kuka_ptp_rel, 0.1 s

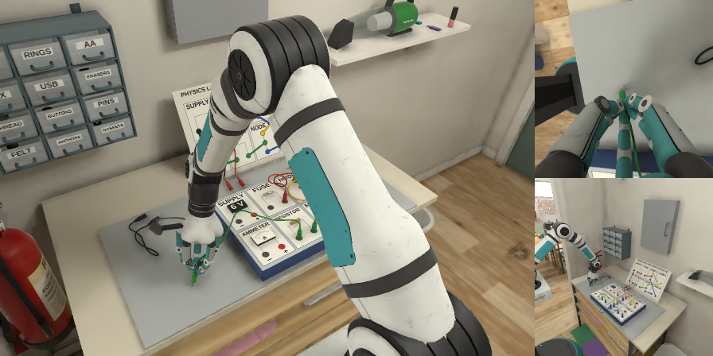R joints -3 44 103 22 43 44, 551 86 61, -14 25 -96, 49 -82 -29, 2, tips 0 -5 145, 12 -2 148, 5 10 148, -6 9 148, -12 -2 148. Torso joints 729. Base. Camera -35 255 811, 66 -41 -63, -52 -85 1

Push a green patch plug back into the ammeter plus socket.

PTP_REL {A1 -0.94, A2 -0.45, A3 0.85, A4 -1.92, A5 -1.74, A6 2.32}
GRIP(0.0)
